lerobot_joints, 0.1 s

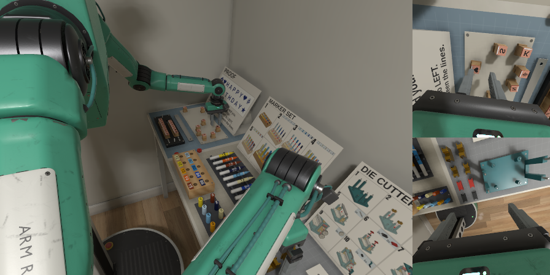R joints -4 60 -5 122 60 -98 31, 406 -424 266, 0 0 -100, 0 -100 0, 110. L joints 28 30 -32 69 39 -83 -78, 606 361 58, -1 0 -100, -100 5 1, 32. Torso joints 880. Base. Camera 186 -626 740, 28 76 -59, 94 -34 1
{"right_j1.pos": -3.7, "right_j2.pos": 60.4, "right_j3.pos": -5.5, "right_j4.pos": 122.5, "right_j5.pos": 60.0, "right_j6.pos": -98.0, "right_j7.pos": 30.8, "right_grip.pos": 100, "left_j1.pos": 27.5, "left_j2.pos": 29.8, "left_j3.pos": -31.6, "left_j4.pos": 68.8, "left_j5.pos": 38.6, "left_j6.pos": -83.2, "left_j7.pos": -78.4, "left_grip.pos": 29, "t1.pos": 880.4, "forward.pos": 0.0, "left.pos": 0.0, "turn_left.pos": 0.0}

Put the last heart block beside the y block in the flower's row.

{"right_j1.pos": -4.0, "right_j2.pos": 60.5, "right_j3.pos": -5.3, "right_j4.pos": 122.7, "right_j5.pos": 60.1, "right_j6.pos": -97.9, "right_j7.pos": 30.9, "right_grip.pos": 100, "left_j1.pos": 29.0, "left_j2.pos": 28.4, "left_j3.pos": -32.1, "left_j4.pos": 66.6, "left_j5.pos": 38.2, "left_j6.pos": -82.4, "left_j7.pos": -79.2, "left_grip.pos": 29, "t1.pos": 880.5, "forward.pos": 0.0, "left.pos": 0.0, "turn_left.pos": 0.0}
